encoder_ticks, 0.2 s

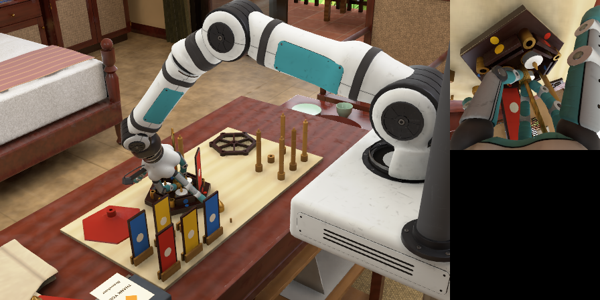R joints -7 70 72 -47 49 123, 689 -65 70, 8 -55 -83, 13 -82 55, 17, tips 0 -19 147, 111 -36 131, 10 13 147, -8 11 148, -109 -36 132. Torso joints 759. Base. Camera -240 844 875, 56 -67 -49, -78 -62 -4
1973,2845,2862,1513,2604,3445,17,0,-19,147,111,-36,131,10,13,147,-8,11,148,-109,-36,132,759,0,0,2048

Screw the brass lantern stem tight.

1974,2846,2861,1513,2602,3444,0,0,-3,138,110,-36,132,1,0,139,1,-2,138,-109,-36,131,759,0,0,2048
